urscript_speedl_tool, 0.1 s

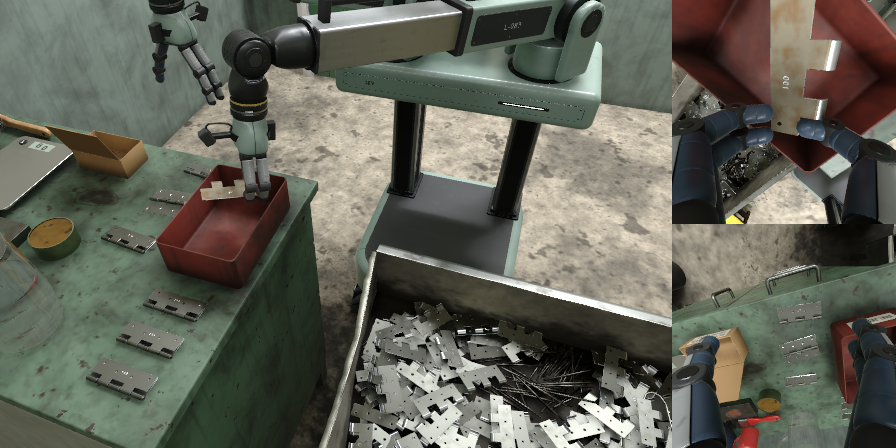R -312 493 889, -3 100 -2, 84 1 -54, 126, tips 0 -75 146, 12 74 147, -12 74 147. L -174 592 678, -10 98 -18, -33 13 94, 20, tips 0 20 129, 12 -17 131, -12 -17 131. Camera 1054, -3 71 71, 100 4 0

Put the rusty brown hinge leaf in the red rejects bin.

speedl(in_tool([0.000, 0.000, 0.000, 0.00, 0.00, 0.00]), a=5) # right
rq_move(0) # right
set_thumb([0.000, 0.000, 0.000]) # right
set_index([0.000, 0.000, 0.000]) # right
set_middle([0.000, 0.000, 0.000]) # right
speedl(in_tool([0.024, -0.015, 0.050, -0.01, 0.14, 0.63]), a=5) # left
rq_move(245) # left
set_thumb([0.000, 0.000, 0.000]) # left
set_index([0.000, 0.000, 0.000]) # left
set_middle([0.000, 0.000, 0.000]) # left
